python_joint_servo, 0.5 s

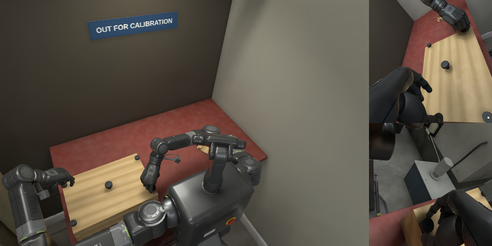R joints 73 9 -79 104 97 -72 -39, 259 119 961, 0 0 -100, -64 77 0, 17, tips 12 24 124, 19 68 126, 7 44 69, -10 41 62, -21 41 56. L joints 82 93 -63 91 124 -91 -61, 336 479 1103, 0 0 -100, -41 91 0, 28, tips 15 -17 124, 15 -77 126, 7 -43 74, -10 -40 66, -22 -39 60. Torso joints 318. Base. Camera -318 369 2026, 59 -41 -69, -49 -87 9
right.servo_j([1.280, 0.149, -1.382, 1.813, 1.697, -1.261, -0.682])
right.gripper.move(0.017)
right.move_thumb(0.012, 0.024, 0.124)
right.move_index(0.019, 0.068, 0.126)
right.move_middle(0.007, 0.044, 0.069)
right.move_ring(-0.010, 0.041, 0.062)
right.move_little(-0.021, 0.041, 0.056)
left.servo_j([1.434, 1.620, -1.099, 1.595, 2.169, -1.593, -1.066])
left.gripper.move(0.028)
left.move_thumb(0.015, -0.017, 0.124)
left.move_index(0.015, -0.077, 0.126)
left.move_middle(0.007, -0.043, 0.074)
left.move_ring(-0.010, -0.040, 0.066)
left.move_little(-0.022, -0.039, 0.060)
torso.move(0.318)
base.move(0.000, 0.000, 0.000)

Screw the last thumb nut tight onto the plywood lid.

right.gripper.move(0.000)
right.move_thumb(0.009, 0.044, 0.122)
right.move_index(0.024, 0.047, 0.121)
left.move_thumb(0.016, -0.017, 0.124)
left.move_little(-0.021, -0.039, 0.060)
